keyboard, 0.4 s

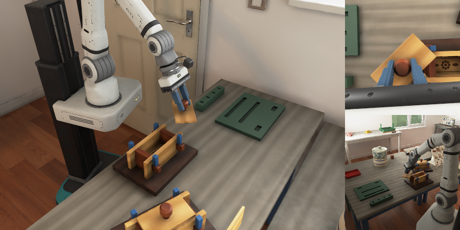R 42 553 833, 35 90 -24, -57 0 -82, 31. Base. Camera 723, 0 58 81, 100 0 0

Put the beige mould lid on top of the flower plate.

> a62 r2 s71 e25 x31
